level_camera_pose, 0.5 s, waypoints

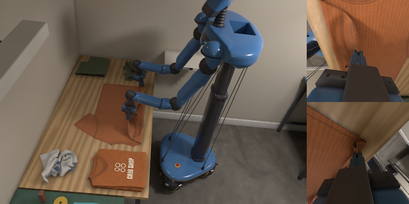R 41 1422 1826, 27 96 -1, 70 -19 68, 4. L -49 1374 1355, -2 100 0, -97 -2 26, 5. Base. Camera 1479, 7 66 75, 100 -10 0
R510855706527596499570481568004 L488843589498600500403498526005 B500500500

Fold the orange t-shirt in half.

R506860707534594498569476568007 L477856589509600499404509526007
